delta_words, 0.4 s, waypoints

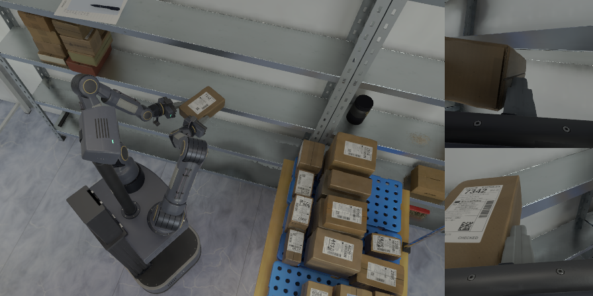R -46 1496 1000, 57 35 74, 78 5 -62, 0. L -169 1494 1087, 79 34 50, -56 7 83, 0. Base. Camera 2583, 2 87 49, 100 -2 0

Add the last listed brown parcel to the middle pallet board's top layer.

R left 14 up 3 away 6 tipaway 1 ccw 2 open 1 L right 11 up 2 near 10 cw 2 tipright 1 open 1 B506491483
